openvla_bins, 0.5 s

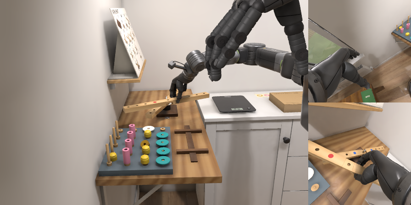R 101 -17 1213, -13 95 27, -33 -30 89, 27, tips 14 25 124, 24 67 126, 6 68 125, -10 42 56, -22 41 51. L 141 -47 352, 5 94 34, 100 -2 -10, 96, tips 15 12 123, 21 -106 124, 4 -106 125, -13 -107 122, -28 -104 102. Base. Camera 526, -5 -94 -34

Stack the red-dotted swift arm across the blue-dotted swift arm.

127 111 162 132 194 154 34 128 128 128 128 128 128 128 128 128 128 128 128 128 128 128 128 128 128 128 128 128 255 128 128 128 128 128 128 128 128 128 128 128 128 128 128 128 128 128 128
